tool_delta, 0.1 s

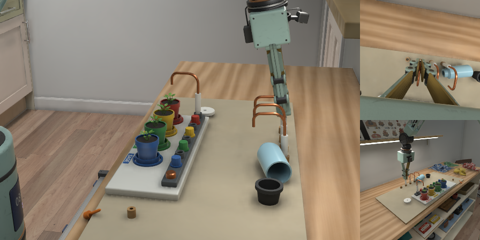R 244 446 1201, 20 98 -3, -16 0 -99, 5. Base. Camera 1412, 0 37 93, 100 1 0

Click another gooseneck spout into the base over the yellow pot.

R500500497500500500495 B500500500
